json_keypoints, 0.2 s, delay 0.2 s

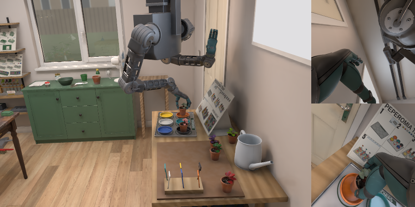R 56 170 988, 1 0 -100, 80 60 0, 50, tips 15 13 124, 21 77 125, 4 79 125, -13 73 121. L 234 227 1481, 34 -84 42, -1 -45 -89, 96, tips 15 12 123, 21 -106 124, 4 -106 125, -13 -107 122. Base. Camera 893 -1374 1688, -54 77 -36, 83 56 -4
{"right": {"points": [55.6, 170.2, 1108.3, 28.1, 148.9, 988.2, 84.4, 191.3, 988.4], "thumb": [14.9, 12.5, 124.4], "index": [21.5, 76.5, 125.2], "middle": [4.1, 79.3, 125.2], "ring": [-12.7, 73.2, 121.3]}, "left": {"points": [193.1, 327.3, 1430.9, 234.0, 200.4, 1429.5, 235.0, 252.7, 1533.1], "thumb": [15.1, 12.0, 123.1], "index": [21.1, -105.7, 124.2], "middle": [4.0, -106.2, 125.3], "ring": [-12.5, -106.9, 121.5]}, "base": [0.0, 0.0, 0.000]}

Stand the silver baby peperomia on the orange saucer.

{"right": {"points": [56.4, 170.5, 1092.6, 34.4, 153.6, 972.5, 79.6, 187.6, 972.7], "thumb": [14.9, 14.0, 124.4], "index": [21.4, 76.1, 125.3], "middle": [4.1, 79.4, 125.3], "ring": [-11.7, 73.2, 121.3]}, "left": {"points": [193.1, 327.3, 1431.0, 234.0, 200.5, 1429.6, 235.0, 252.7, 1533.2]}, "base": [0.1, -0.1, 0.000]}
